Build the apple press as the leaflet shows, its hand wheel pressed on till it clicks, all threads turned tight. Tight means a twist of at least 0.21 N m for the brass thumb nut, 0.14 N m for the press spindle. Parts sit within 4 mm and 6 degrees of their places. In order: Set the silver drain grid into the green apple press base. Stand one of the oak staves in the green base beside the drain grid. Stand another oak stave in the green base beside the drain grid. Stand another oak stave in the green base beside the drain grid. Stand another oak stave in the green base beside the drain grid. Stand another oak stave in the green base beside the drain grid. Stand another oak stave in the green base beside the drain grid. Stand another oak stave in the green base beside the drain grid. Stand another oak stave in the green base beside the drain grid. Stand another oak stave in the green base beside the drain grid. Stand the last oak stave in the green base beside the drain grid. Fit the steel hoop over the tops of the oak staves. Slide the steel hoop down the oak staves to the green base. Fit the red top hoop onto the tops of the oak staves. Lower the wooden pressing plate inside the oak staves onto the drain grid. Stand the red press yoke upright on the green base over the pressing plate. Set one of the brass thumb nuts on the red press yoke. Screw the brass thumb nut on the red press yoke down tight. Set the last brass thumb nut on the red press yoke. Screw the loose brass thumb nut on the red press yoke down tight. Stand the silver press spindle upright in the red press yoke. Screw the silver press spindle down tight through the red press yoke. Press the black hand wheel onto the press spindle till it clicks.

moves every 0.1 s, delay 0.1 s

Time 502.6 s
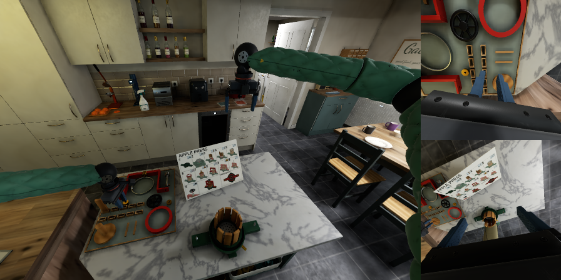C534 R533567405500600500599500511110e641528340 L388669353501600500500500400026e313559266

L446500513501491500500e497501490
L447500513500491500500
L446501513500490501500
L453502510500491501500
L464504508500494501500
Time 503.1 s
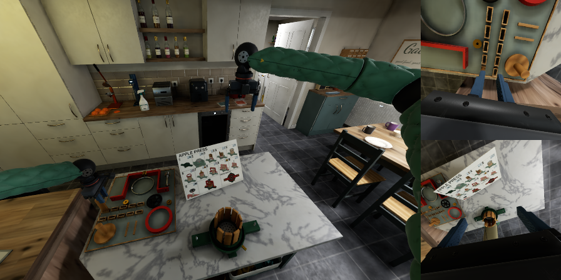C534 R533567406500600500599500511110e641528340 L361670360501600500516500401026e310559256

L480503504500497500500
L491501502
hold
hold
hold
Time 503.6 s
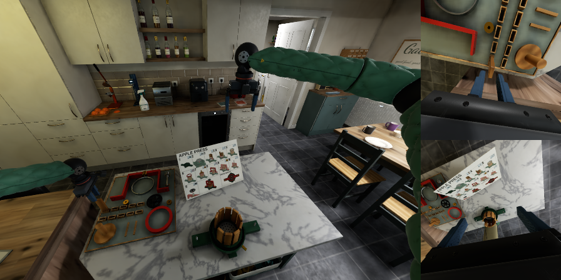C534 R534567405500600500599500511110e642528340 L350672362501600500522500403026e310560254

hold
hold
L502498499
hold
hold
hold
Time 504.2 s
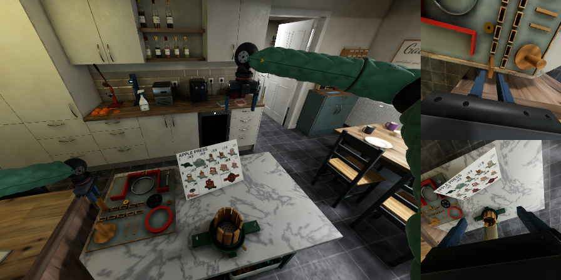C534 R533567405500600500599500511110e642528340 L350671362501600500522500403026e310560255

L502507498e504499515
L502516498e505504517
L501520499e505507517
L501518500e505506517
L501510500
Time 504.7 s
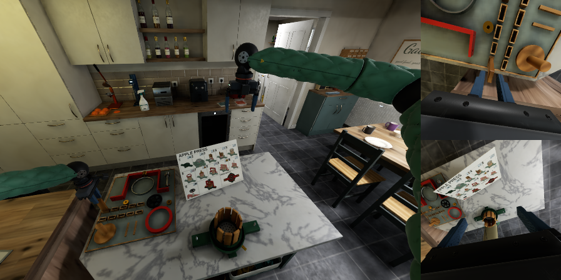C534 R533567406500600500599500511110e642528340 L350677362501600500522500403026e310561257

L501503499
L501498498
hold
hold
hold
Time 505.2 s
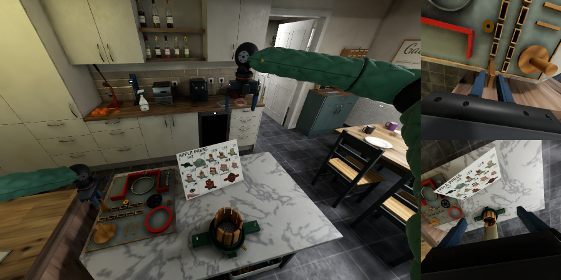C534 R533567405500600500599500511110e642528340 L350680362501600500522500403026e311562258

L501498499500500501474
hold
hold
hold
hold
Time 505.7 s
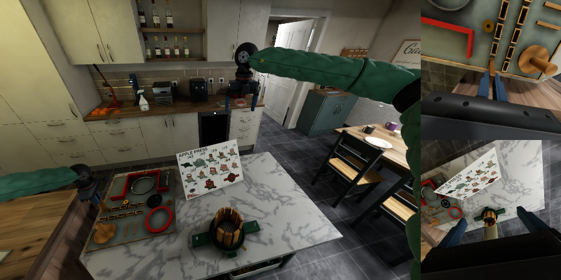C534 R533567405500600500599500511110e642528340 L350680362500600500522500403009e311561258

hold
L502490499
L503476499
L512465497500497500500
L528461493500492500500
L542466490500488500500
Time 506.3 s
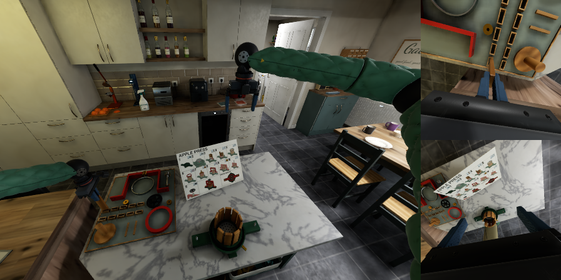C534 R533567405500600500599500511110e642528340 L353671361500600500525500403009e310560255

L551473489500486500500e503494515
L555479488500485499500e506494520
L556481488500484499500e507495523
L556482488500484500500e508497526
L556482488500484500500e510497530
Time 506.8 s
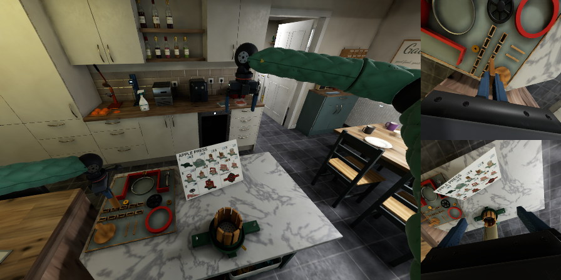C534 R533567406500600500599500511110e641528340 L379659356500600500550500413009e311557259

L556481487500484500500e511495532
L557480487500484499500e512494533
L556482487500485499500
L555482487500484500500
L556480488500484500500
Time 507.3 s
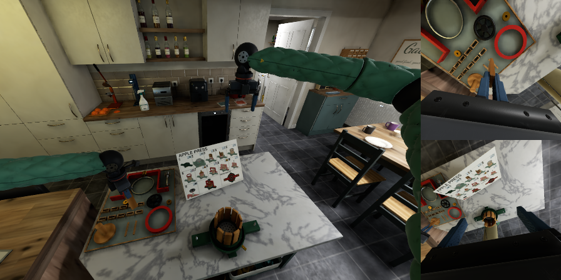C534 R533567405500600500599500511110e641528340 L407650351500600501571501430009e315554271

L556481488500484499500e522495543
L555482488500484499500e524492544
L556481487500484500500
L557481487500484500500
L557481487500484500500
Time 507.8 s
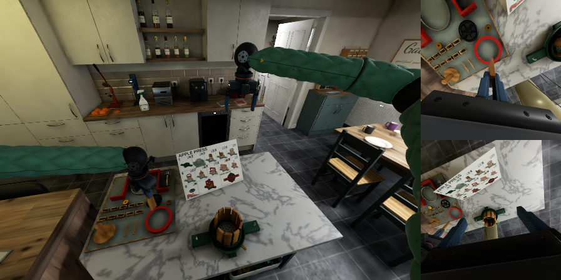C534 R533567405500600500599500511110e641528340 L435641345499600501588501453009e324551290

L557481487500484499500e535493547
L555481487500484499500
L554481487500484499500
L554482487500484500500e543494544
L556482488500484500500e546493544
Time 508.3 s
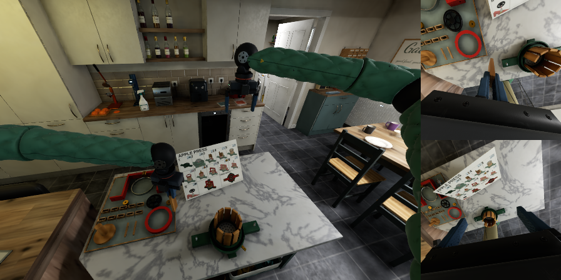C534 R533567405500600500599500511110e641528340 L463632339500600501598500480009e341548313

L556483488500484500500e549495542
L556490487500484499500e550500539
L556497487500484499500e555504538
L553511486500484499500e555512535
L546525488500486500500e550523530
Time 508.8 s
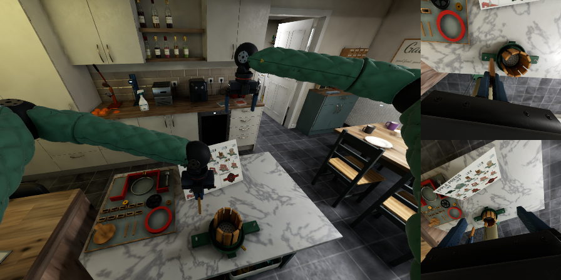C535 R533567405500600500599500511110e640528340 L492628333499600501600501508009e367545334

L534539491500490500500e540533522
L522548494500493499500e526539515
L512555496501496499500e517542508
L504557497501498499500e512540504
L500551498
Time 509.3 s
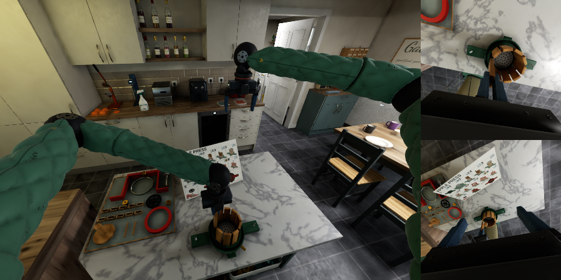C535 R532567405500600500599500511110e639527340 L505651330499600501597500523009e385559345

L499541498
L500526499
L500512498
hold
L499498499
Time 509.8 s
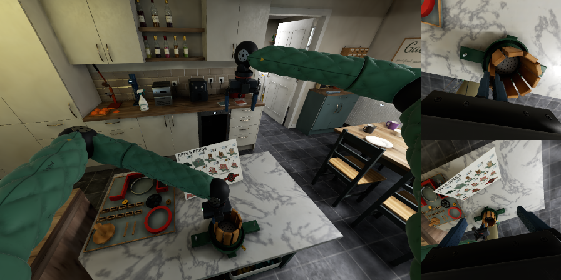C535 R533566405500600500599500511110e640527339 L506666330500600501597500523009e388571345

hold
hold
hold
L498498499
L497499499
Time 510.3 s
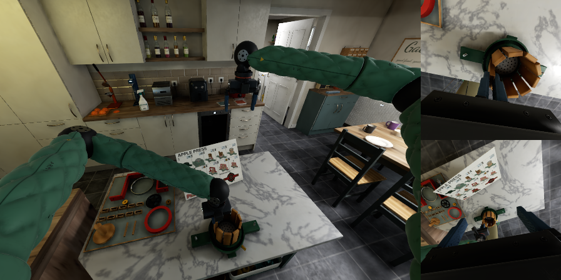C535 R533566405500600500599500511110e640527340 L506666330500600501597500523009e388571345

hold
hold
hold
L500504498
L500510498
L500513498
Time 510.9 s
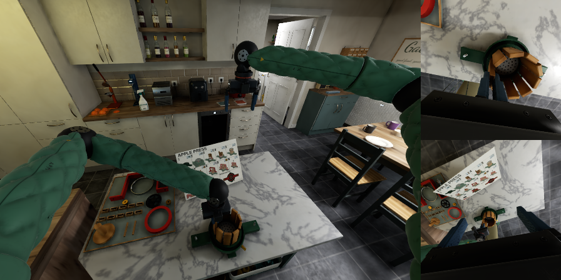C535 R533566405500600500599500511110e640527340 L505667330500600501597500523009e387572345

L499512499e501508499
L499512499e501508499
L499511499e501505500
L499507499e502505500
L499501499
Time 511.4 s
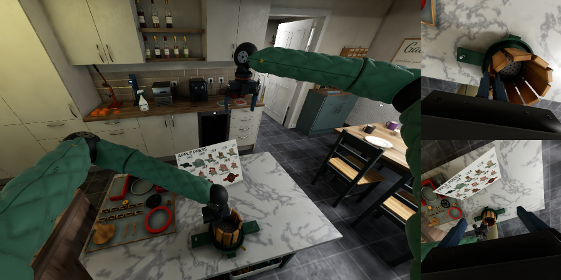C535 R533567405500600500599500511110e640527340 L505675330500600501597500523009e388577345

hold
hold
L499499499500499500513
hold
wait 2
L499490499
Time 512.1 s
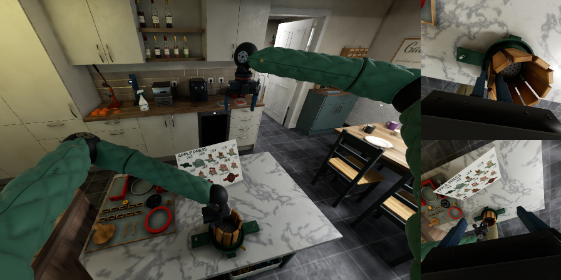C535 R533567405500600500599500511110e640527340 L505675330500600500597500524022e388577345

L498476499
L489468504501497500500
L473472511500491500500e470479489
L459484519500486500500
L450499523500483500500
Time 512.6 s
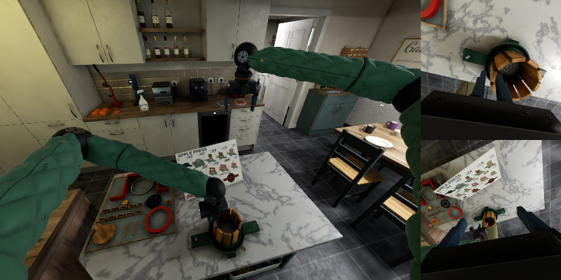C535 R532567405500600500599500511110e639527340 L500665333500600501596500529022e382570343

L448510524500483500500
L447514525500482500500e457505472
L449514524500482500500e462503473
L449514525500482500500e463503472
L449514525500482500500e464505471
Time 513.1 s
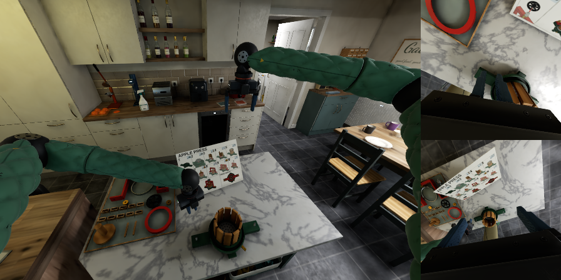C535 R533567405500600500599500511110e641528340 L476669345500600500583500556022e359570329

L449514524500483500500e470505473
L448514524500483500500e473505474
L447514525501482500500e476506475
L449514524501482500500e480506478
L448514525500482500500e483506480
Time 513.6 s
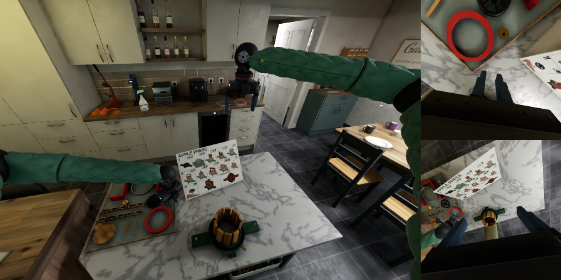C534 R533567405500600500599500511110e641528340 L449677358500600500561500579022e342571313

L450513524500483500500e486504483
L449514525500482500500
L449514525501482501500
L449514525500482501500
L450513524500482500500e494505491
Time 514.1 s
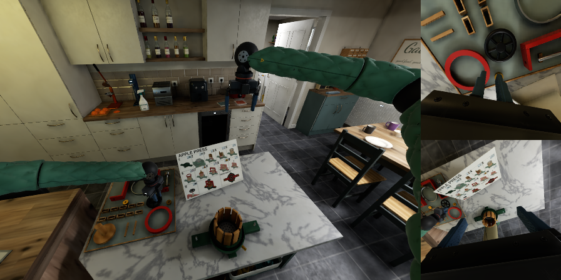C534 R533567405500600500599500511110e641527340 L423684371500600500533500594022e333573302

L450513525501482500500
L449513525501482500500
L449514525500482500500
L456513521500485500500e504508504
L467512516501488501500
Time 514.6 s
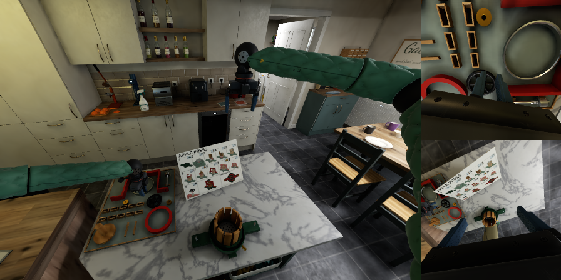C534 R533567405500600500599500511110e641528340 L397692384501600500501500600022e329576295

L480508510501493501500
L491503504
L499499500500499500500
hold
hold
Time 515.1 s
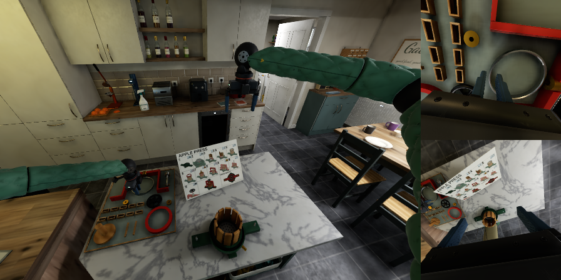C535 R533567405500600500599500511110e641528339 L387696389500600500489500599022e329577295

L501505499
L501512499
L502516499
L502513500
L502507499
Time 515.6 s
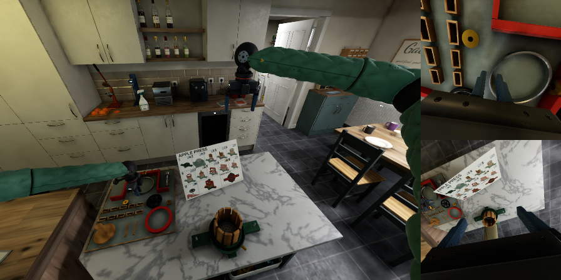C534 R533567405500600500599500511110e641528340 L387701389500600500489500599022e330580296

hold
hold
hold
hold
hold
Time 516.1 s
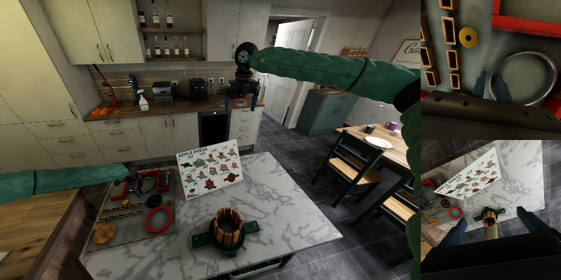C535 R533567405500600500599500511110e641527340 L387703389500600500489500599022e331581296

L502499500
hold
L502498499
hold
hold
hold
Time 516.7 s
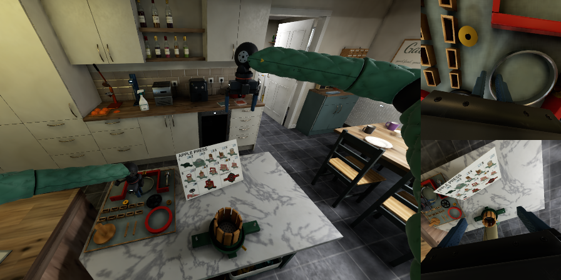C535 R533567405500600500599500511110e641527340 L388703389500600500489500599022e331581296

R501505495498504501460 L501498499500500500478
R501512491495509503460 L501496499
R502519488492513505460 L502484499
R502522486491515506460 L504469498500501501500e499487502
R502525484490517506460 L511454495501504500500e497481501
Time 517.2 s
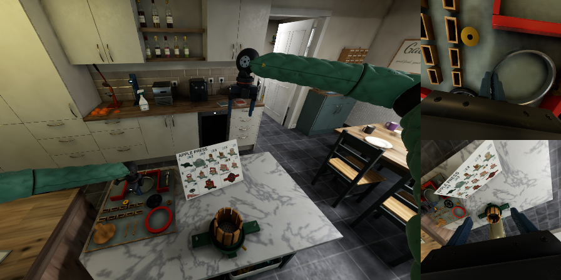C535 R533573402495600492600505497074e643531339 L388699389500600500489500599004e331580296

R502524484490517505467 L520449489501507500500e497481500
R501524484490517505500 L531453482500511500500e499484502
R501523484490517505500 L541463478500514500500e504489508
R501524485489516504500 L547475475500516500500e508494513
R501524486488516503500 L550481474500518500500e511498516
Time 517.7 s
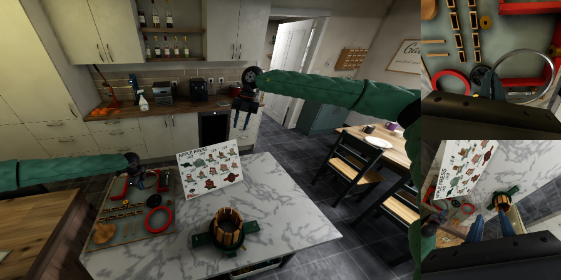C534 R533585395482596478594510466034e649539337 L402679382500600500506500600004e327570294

R501525486487515503500 L551484473500519500500e513498519
R501524485487515503500 L551485473500518500500e514499520
R501523484488515502500 L551485473500517500500e516500522
R500521484488515502500 L551484473500517500500e518499524
R500523484487515501500 L551484472500518500500e520498526
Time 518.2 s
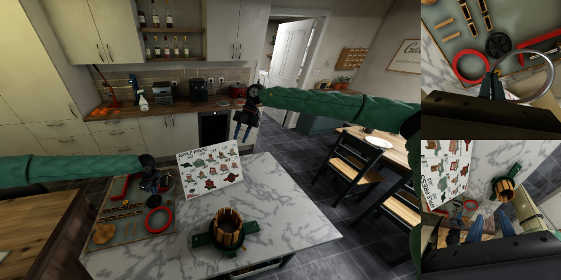C535 R533598387471589464581503441034e653547333 L427671369500600500538500593004e331568300

R500523485485515500500 L551484472500519499500e522497527
R500522486485514500500 L550485473500518499500
R500523486485513500500 L549485473500517499500
R500523486486513499500 L549485473500517500500e528498530
R500522485485513499500 L550485473500518500500e532498532
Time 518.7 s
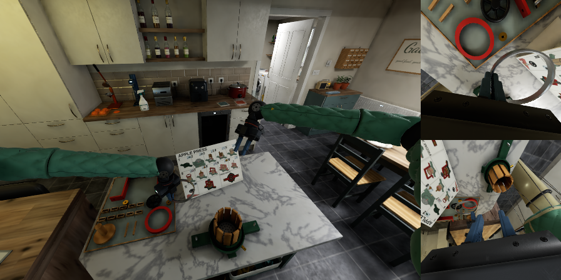C534 R533611381460577451564485424034e656555331 L453664356500600500565500576004e341566313

R500522484484513499500 L551484472501518500500e534499532
R500522485484512498500 L550484472501518499500e537498531
R499523485484511497500 L550484472500518499500e538497531
R499522486484510497500 L549485473500518499500e543497531
R499522485483510497500e495516504 L548485473500518499500
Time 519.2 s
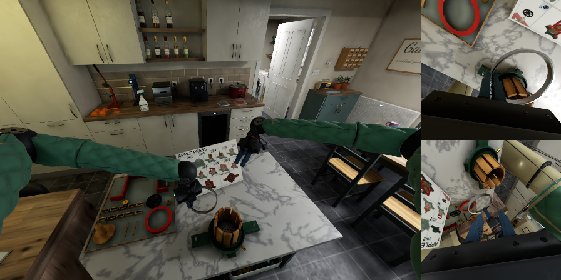C534 R533623374451564441545461420034e658562329 L479657343499600500586501552004e358563329

R499521486483510497500e496515503 L549486473500518499500
R500521486483510497500e496514503 L547498474500516499500
R500523485482509497500 L542513476500515500500
R500521486482508496500 L525522485500510500500
R499522486482507495500 L510525493
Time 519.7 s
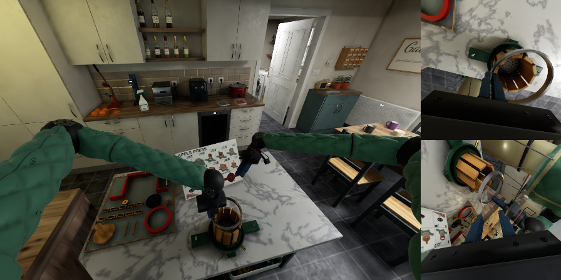C534 R533635367443547432530435430034e658568328 L502657331499600500597501524004e381564343

R498522485482507495500 L500518497
R498521485482506495500
R500521486482506496500
R501521486481506496500e491518505 L500498498
R502522486481505495500e489517507
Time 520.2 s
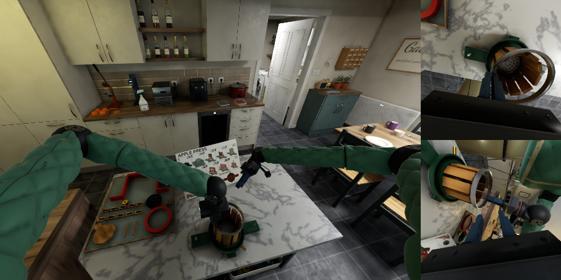C535 R534647360438528427516413453034e657576327 L503663330499600500597501523004e385570344

R501522487481503494500 L500499499500500499500
R500522487481502494500 L499499499
R500521487481502495500
R500521486481502495500
R500522487482502495500e487519507
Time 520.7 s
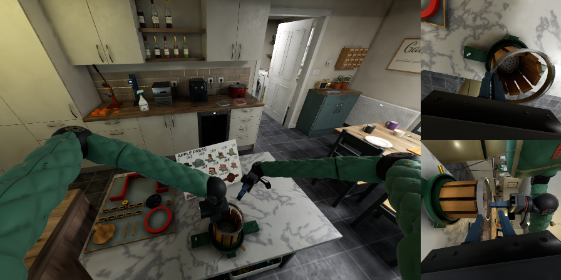C535 R534659354436509424505401484034e653585328 L503664330500600500597500523004e384570344

R500524490487501496500
R500524494494501497500
R499515497498500499500
hold
R499500499500500500500
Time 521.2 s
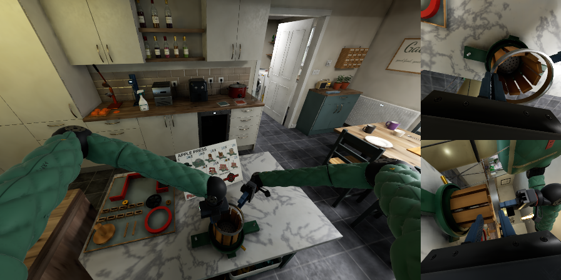C535 R535669351435499424501400500034e650592330 L503664330500600500597500523004e384570344

hold
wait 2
R499497498
R499496498 L498499498
hold
hold
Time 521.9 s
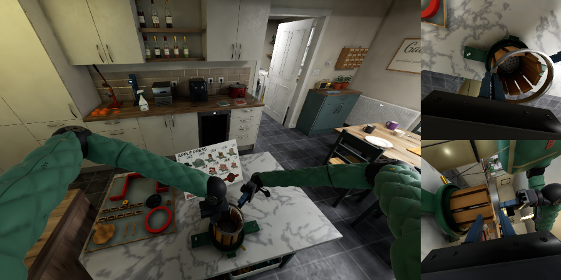C535 R535669351435499424500400500034e650592330 L503664330500600500597500523004e384570344

hold
L500501499501500498500
L500505499502500496500
L499507499502500496500
R497498498 L499507498501500497500
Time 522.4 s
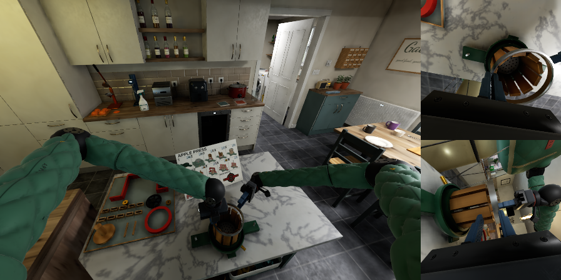C534 R535669351435499424500400500034e650592330 L503666330503600501597497523004e383572343

R493498493 L500507499
R489497488 L500507499
R488497486
R490498488
R494498493
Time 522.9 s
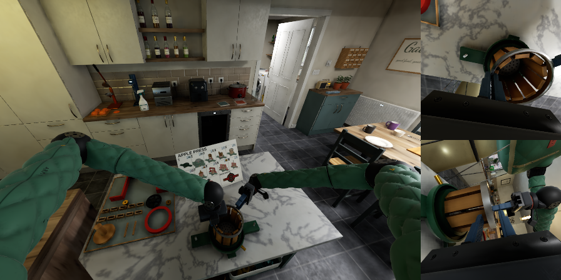C535 R531668347435499424500400500034e650593329 L503669330504600501597496523004e382575342

R497498497
hold
hold
R499499499500500500466
hold
hold
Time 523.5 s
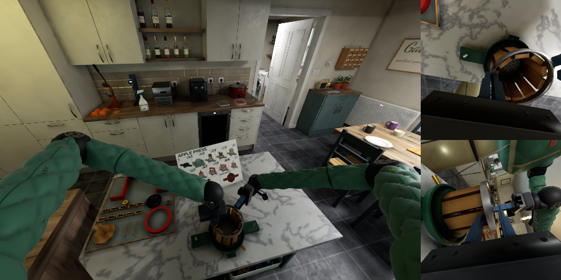C534 R530668346435499424500400500033e650593330 L503669330504600501597496523004e382575343

hold
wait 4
L499499498500500500524
hold
hold
R499498498500500500500 L499499499
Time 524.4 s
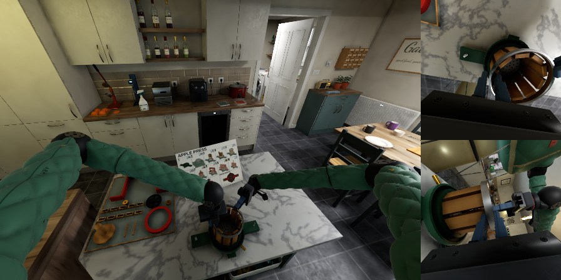C534 R530669346435500424500400500016e650593330 L503669330504600501597496523027e382575343

L499495499
L499486499e501491501
R499503499 L499477499e498485501
R499512499 L499470499e497480501
R499520499 L499470498
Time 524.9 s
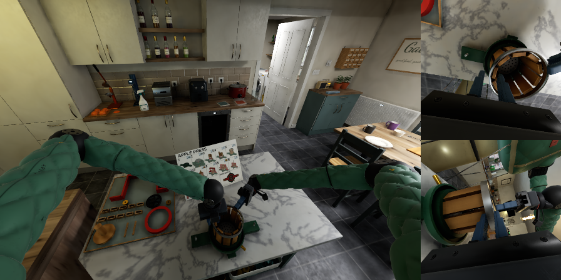C534 R530669346435500424500400500016e650593330 L503664330504600502597496523028e382572343

R499524498e485515508 L499474498
R499525498 L499483499
R499525499 L499492499
R499523499
R499522498
